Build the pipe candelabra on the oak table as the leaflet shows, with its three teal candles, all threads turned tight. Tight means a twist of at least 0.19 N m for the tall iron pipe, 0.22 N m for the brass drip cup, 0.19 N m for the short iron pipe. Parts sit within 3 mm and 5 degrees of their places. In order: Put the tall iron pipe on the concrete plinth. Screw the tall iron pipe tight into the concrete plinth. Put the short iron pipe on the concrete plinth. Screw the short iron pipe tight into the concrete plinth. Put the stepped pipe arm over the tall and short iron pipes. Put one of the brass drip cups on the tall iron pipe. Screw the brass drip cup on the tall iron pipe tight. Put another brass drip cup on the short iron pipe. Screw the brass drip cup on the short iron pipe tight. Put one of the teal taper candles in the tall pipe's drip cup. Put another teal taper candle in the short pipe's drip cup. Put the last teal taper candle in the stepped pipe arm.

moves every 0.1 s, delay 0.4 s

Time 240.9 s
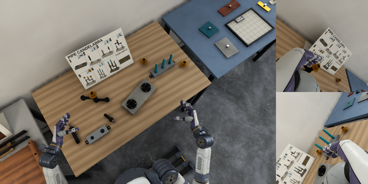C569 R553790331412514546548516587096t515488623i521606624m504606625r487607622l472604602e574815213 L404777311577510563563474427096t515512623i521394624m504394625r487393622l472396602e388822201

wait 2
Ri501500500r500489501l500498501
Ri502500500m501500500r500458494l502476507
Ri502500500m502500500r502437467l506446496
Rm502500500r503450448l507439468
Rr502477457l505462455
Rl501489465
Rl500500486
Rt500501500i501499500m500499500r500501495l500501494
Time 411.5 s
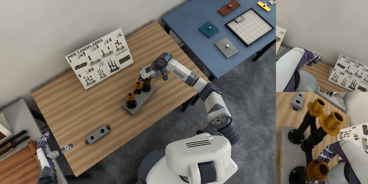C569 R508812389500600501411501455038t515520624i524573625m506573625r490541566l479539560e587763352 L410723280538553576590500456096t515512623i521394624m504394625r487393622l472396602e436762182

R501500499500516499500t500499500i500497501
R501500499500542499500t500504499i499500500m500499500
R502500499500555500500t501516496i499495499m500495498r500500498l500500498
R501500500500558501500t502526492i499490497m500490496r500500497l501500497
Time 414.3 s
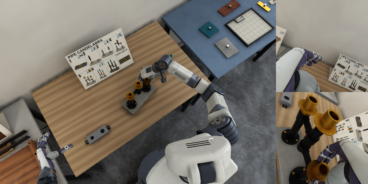C569 R508812389501600501408501461038t515520624i524573625m506573625r490540564l479539559e591764350 L410723280538553576590500456096t515512623i521394624m504394625r487393622l472396602e437762182

R500499499500491500500
R502500499500522499500t500499500i500496500
R502501500500545499500t500507499i500499500m500497499r500500499
R502500500500556500500t502518495i499495498m500493497r500500497l500500497
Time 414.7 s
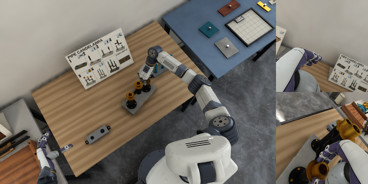C569 R507811389499600500455500411029t515524624i524569625m506568625r490540566l479539559e572755357 L410724280538553576590500456096t515512623i521394624m504394625r487393622l472396602e437762182

R501500500500559500500t503527491i498490497m499488495
R500500499500558500500t504523492r500500497
R499499499500557501500t504522493i499488497m499486495r500500497l501501498e528527468
R499499499501556501500l501501498e513530464
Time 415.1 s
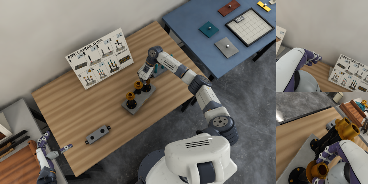C569 R508812389501600500424501435026t514526624i524567625m506566625r490540565l479539559e586762353 L410723280538553576590500456096t515512623i521394624m504394625r487393622l472396602e437762182

R499499499501556501500t503519494i499490497m500488495r500500497l501501498
R499500499500555500500t502517495i499492498m501490496l500500498
R499500499500558500500t502514496i499494498m501492497r500501497l500500498e472529465
R499499500501559500500t502512497m500493497l500500498
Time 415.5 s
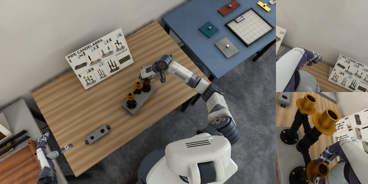C569 R508812389501600499401501514023t515528624i524566625m505565625r490540561l479540556e599773340 L410723280538553576590500456096t515512623i521394624m504394625r487393622l472396602e436762182

R499499499501559499500t502510498i499495499m499494498
R499499499501543499500t501505499i500498500m500497499
Rt500500499i500501500m501500500r500499501l500500501
R500499500500487500500t500498500i500502500m501502500
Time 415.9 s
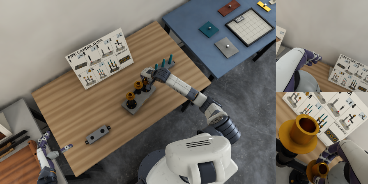C569 R508812389500600499443501582023t514527624i524566625m507566625r490540558l479540553e589784326 L410723280538553576590500456096t515512623i521394624m504394625r487393622l472396602e437762182

R500500500500460500500t501496500i500504500m500504500
R500500500500446500500t501495500i500506500m500506499r500500502l500500502
R500500500500442500500t501496500i500504500m499506499r500499503
R500500501500443500500m500503500r500501504
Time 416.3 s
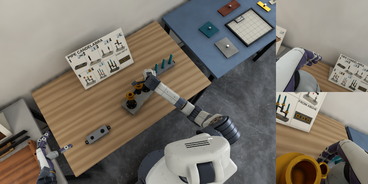C569 R507812388500600500485500599026t514526624i524567625m507567626r490540558l478541553e581786322 L410724280538553576590500456096t515512623i521394624m504394625r487393622l472396602e436762182

R500499501499444501500r500500504l500500502
R500499501499446501500r500501503
R501499501499446501500r500500502
R500499501499454501500r500500502l500500502
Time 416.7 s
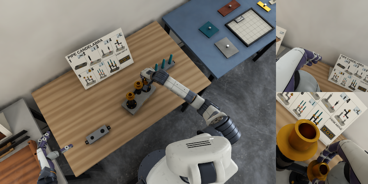C569 R508812388501600500414501551037t515521624i524573625m506574625r490540561l478540555e597777335 L410723280538553576590500456096t515512623i521394624m504394625r487393622l472396602e437762182

R499499501499474502500
Rl501499503
R501500499500499500500
hold
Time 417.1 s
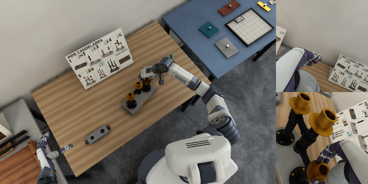C569 R508812388501600500401501486037t515520624i524573625m507573625r490540564l478540557e595767348 L410723280538553576590500456096t515512623i521394624m504394625r487393622l472396602e437762182

hold
R500501501500476500500
R499501501500452499500t500504500i500496500m500495500
R498499501500442500500
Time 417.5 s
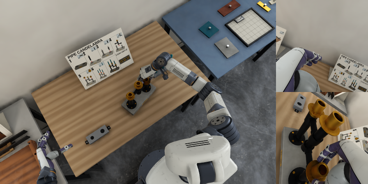C569 R508811388500600500404500472037t515520624i524573625m507573625r490540566l479539560e593766348 L410723280538553576590500456096t515512623i521394624m504394625r487393622l472396602e437762182

R498499500499445500500i500496500m500495500
R499498500499464500500t500503500i500496500m500496500
R500498499500491500500
R502500499500522499500i499500500
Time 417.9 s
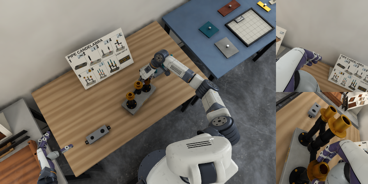C569 R508812389500600500425500434033t515522624i524571625m507571625r490540566l479539560e580760355 L410723280537553576590500456096t515512623i521394624m504394625r487393622l472396602e437762182

R502501500500546499500t501514497i499495499m499494498r500501498l500500498
R502501500500557500500t503524493i498490497m499490496r500500497
R501500500500558501500t503528490i498486496m499487494l501500497
R500499499500558501500t504524492i498488496r500500497
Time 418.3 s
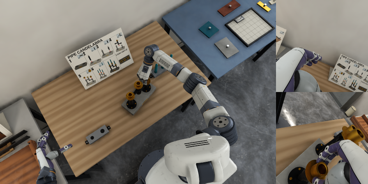C569 R507811388500600500454500411027t515524624i524566625m507566625r490540566l479539560e575757356 L410724280538553576590500456096t515512623i521394624m504394625r487393622l472396602e436762182

R499499499501556500500t503522493i499486496m500486495r500500497l501500498e532519474
R499499499501554500500t503521494i499487497m500487496l500500498
R499499499501554501500t503518494i499489497m500490496r500500497l500500498
R500500499501555501500t503515496i498492498m500492497l500500498e491527469
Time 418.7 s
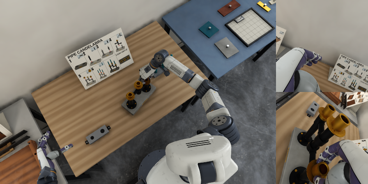C569 R508812389501600499404501472022t514528623i523566625m506565625r491540563l479539557e595767347 L410723280538553576590500456096t515512623i521394624m504394625r487393622l472396602e437762182

R500500500500558500500t503510498i498495499m500494498r499500497l500501498
R499499500500559500500t503507499i499496499m500495499r499501498l500501498
R499500500501561500500t502505499i499496499m500496499
R500499499501545500500t501503499i500498499m500498499
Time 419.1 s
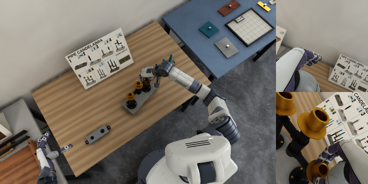C569 R508812389501600500413501550022t513528624i524565625m506565625r491540560l479540555e599776336 L410723280538553576590500456096t515512623i521394624m504394625r487393622l472396602e437762182

R500499499501521499500t500501500i500501500m500500499r501499501l500499501
R500500500501490499500t500498500i500502500m500502500
R500500500500463499500t500496500i500504500m500504500
R501500500500447500500t500494500i500506500m500507500r500500502l501500502
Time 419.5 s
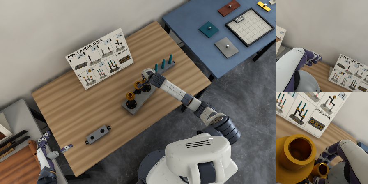C569 R508812389499600499479500598024t514526624i524566625m507566626r490541557l479541552e582785324 L410723280538553576590500456096t515512623i521394624m504394625r487393622l472396602e436762182

R500499500500441500500t501496500m500506500r499500503
R500499501500443501500m500503500l500500502
R500499501499444501500r500500502l500500502
R500500501499446501500r500500502
